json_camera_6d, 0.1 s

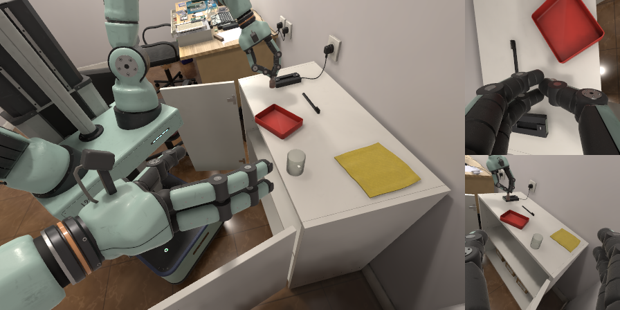R -34 16 338, 64 -39 66, 76 19 -62, 152, tips 0 -92 177, 15 90 178, -15 90 178. L 145 -312 809, 52 72 47, -86 44 27, 0, tips 0 6 176, 15 -7 178, -15 -8 178. Camera 1362, -14 -66 -74
{"right": {"position": [-0.034, 0.016, 0.338], "rotation": [-0.116, -0.899, -0.422, 0.764, 0.191, -0.617], "gripper": 0.152, "thumb": [0.000, -0.092, 0.177], "index": [0.015, 0.090, 0.178], "middle": [-0.015, 0.090, 0.178]}, "left": {"position": [0.145, -0.312, 0.809], "rotation": [0.014, 0.536, -0.844, -0.857, 0.442, 0.266], "gripper": 0.000, "thumb": [0.000, 0.006, 0.176], "index": [0.015, -0.007, 0.178], "middle": [-0.015, -0.008, 0.178]}}

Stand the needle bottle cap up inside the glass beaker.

{"right": {"position": [-0.034, 0.016, 0.338], "rotation": [-0.115, -0.899, -0.422, 0.763, 0.191, -0.617], "gripper": 0.152, "thumb": [0.000, -0.092, 0.177], "index": [0.015, 0.090, 0.178], "middle": [-0.015, 0.090, 0.178]}, "left": {"position": [0.147, -0.293, 0.781], "rotation": [0.043, 0.528, -0.848, -0.853, 0.462, 0.244], "gripper": 0.000, "thumb": [0.000, 0.001, 0.174], "index": [0.015, -0.003, 0.176], "middle": [-0.015, -0.004, 0.176]}}
